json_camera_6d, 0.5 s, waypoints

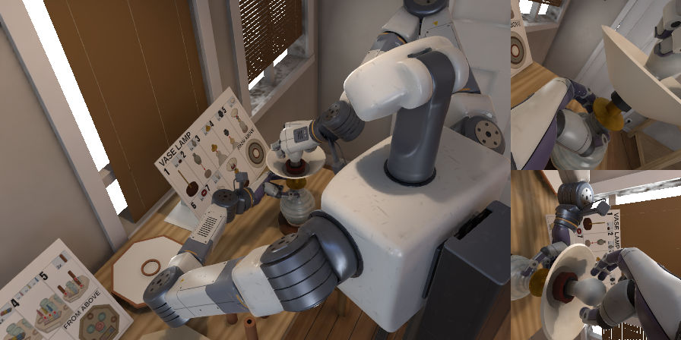R 105 -50 1177, 7 16 98, -99 10 5, 53, tips 15 13 124, 24 80 125, 6 81 125, -10 40 66, -21 39 59. L 113 52 1279, 97 19 13, -3 68 -73, 36, tips 15 -20 124, 24 -69 126, 6 -73 126, -10 -43 56, -22 -42 51. Base. Camera 1066, -9 -73 -67
{"right": {"position": [0.105, -0.050, 1.177], "rotation": [0.092, 0.982, -0.167, -0.993, 0.102, 0.052], "gripper": 0.053, "thumb": [0.015, 0.013, 0.124], "index": [0.024, 0.080, 0.125], "middle": [0.006, 0.081, 0.125], "ring": [-0.010, 0.040, 0.066], "little": [-0.021, 0.039, 0.059]}, "left": {"position": [0.113, 0.052, 1.279], "rotation": [0.225, -0.708, -0.669, -0.034, 0.681, -0.731], "gripper": 0.036, "thumb": [0.015, -0.020, 0.124], "index": [0.024, -0.069, 0.126], "middle": [0.006, -0.073, 0.126], "ring": [-0.010, -0.043, 0.056], "little": [-0.022, -0.042, 0.051]}, "base": [0.000, 0.000, 0.000]}

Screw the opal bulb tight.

{"right": {"position": [0.107, -0.052, 1.178], "rotation": [0.585, 0.781, -0.219, -0.786, 0.479, -0.391], "gripper": 0.053, "thumb": [0.015, 0.013, 0.124], "index": [0.024, 0.081, 0.125], "middle": [0.006, 0.081, 0.125], "ring": [-0.010, 0.040, 0.066], "little": [-0.021, 0.039, 0.059]}, "left": {"position": [0.113, 0.052, 1.279], "rotation": [0.225, -0.712, -0.665, -0.031, 0.677, -0.736], "gripper": 0.021, "thumb": [0.019, -0.045, 0.117], "index": [0.022, -0.057, 0.122], "middle": [0.006, -0.059, 0.121], "ring": [-0.010, -0.043, 0.056], "little": [-0.021, -0.041, 0.051]}, "base": [0.000, 0.000, 0.000]}
